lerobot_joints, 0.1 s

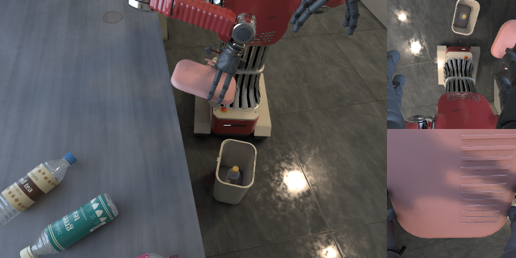R joints 141 35 -106 118 -75 93 88, 502 -169 758, 7 -24 -97, -98 16 -11, 126, tips 19 -83 141, 18 84 140, -18 84 140, -18 -83 140. L joints 163 17 -105 68 -44 109 -37, 537 86 1045, 0 0 -100, 0 -100 0, 126, tips 18 74 147, 18 -74 147, -18 -74 147, -18 74 147. Torso joints 127. Camera 1195 -260 1479, -56 1 -83, -3 100 3
{"right_j1.pos": 141.1, "right_j2.pos": 35.2, "right_j3.pos": -106.2, "right_j4.pos": 117.9, "right_j5.pos": -75.2, "right_j6.pos": 93.4, "right_j7.pos": 88.1, "right_grip.pos": 100, "right_thumb_x.pos": 18.7, "right_thumb_y.pos": -83.1, "right_thumb_z.pos": 140.8, "right_index_x.pos": 18.4, "right_index_y.pos": 83.9, "right_index_z.pos": 140.0, "right_middle_x.pos": -18.4, "right_middle_y.pos": 84.0, "right_middle_z.pos": 139.7, "right_ring_x.pos": -18.4, "right_ring_y.pos": -83.4, "right_ring_z.pos": 140.5, "left_j1.pos": 163.4, "left_j2.pos": 16.5, "left_j3.pos": -105.0, "left_j4.pos": 68.5, "left_j5.pos": -44.2, "left_j6.pos": 109.0, "left_j7.pos": -36.8, "left_grip.pos": 100, "left_thumb_x.pos": 18.4, "left_thumb_y.pos": 74.0, "left_thumb_z.pos": 146.6, "left_index_x.pos": 18.4, "left_index_y.pos": -74.0, "left_index_z.pos": 146.6, "left_middle_x.pos": -18.4, "left_middle_y.pos": -74.1, "left_middle_z.pos": 146.5, "left_ring_x.pos": -18.4, "left_ring_y.pos": 74.1, "left_ring_z.pos": 146.5, "t1.pos": 126.7}

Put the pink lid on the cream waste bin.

{"right_j1.pos": 137.1, "right_j2.pos": 29.5, "right_j3.pos": -106.3, "right_j4.pos": 117.3, "right_j5.pos": -78.9, "right_j6.pos": 91.1, "right_j7.pos": 83.9, "right_grip.pos": 100, "right_thumb_x.pos": 18.7, "right_thumb_y.pos": -48.6, "right_thumb_z.pos": 149.2, "right_index_x.pos": 18.4, "right_index_y.pos": 26.0, "right_index_z.pos": 148.9, "right_middle_x.pos": -18.4, "right_middle_y.pos": 29.4, "right_middle_z.pos": 148.5, "right_ring_x.pos": -18.4, "right_ring_y.pos": -26.6, "right_ring_z.pos": 148.7, "left_j1.pos": 163.4, "left_j2.pos": 16.5, "left_j3.pos": -105.0, "left_j4.pos": 68.4, "left_j5.pos": -44.2, "left_j6.pos": 109.0, "left_j7.pos": -36.8, "left_grip.pos": 100, "left_thumb_x.pos": 18.4, "left_thumb_y.pos": 74.0, "left_thumb_z.pos": 146.6, "left_index_x.pos": 18.4, "left_index_y.pos": -74.0, "left_index_z.pos": 146.6, "left_middle_x.pos": -18.4, "left_middle_y.pos": -74.1, "left_middle_z.pos": 146.5, "left_ring_x.pos": -18.4, "left_ring_y.pos": 74.1, "left_ring_z.pos": 146.5, "t1.pos": 126.7}
